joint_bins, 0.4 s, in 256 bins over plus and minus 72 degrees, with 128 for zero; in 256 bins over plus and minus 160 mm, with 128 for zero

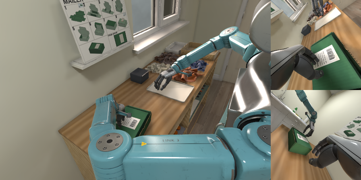R joints 103 63 -125 101 9 24 66, 502 -198 144, 22 45 -86, 39 77 50, 19, tips 15 30 125, 21 63 125, 5 64 125. L joints 93 36 -102 83 101 -42 -22, 558 123 109, -2 4 -100, -46 89 4, 32, tips 15 -23 124, 21 -70 126, 4 -70 126. Torso joints 304. Base. Camera 167 513 686, 48 -66 -58, -83 -56 -6

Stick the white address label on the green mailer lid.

127 127 128 127 128 128 128 50 128 128 128 128 128 128 128 128 128 123 123 127 118 131 131 121 86 128 128 128 128 128 128 128 128 128 129 128 128 128
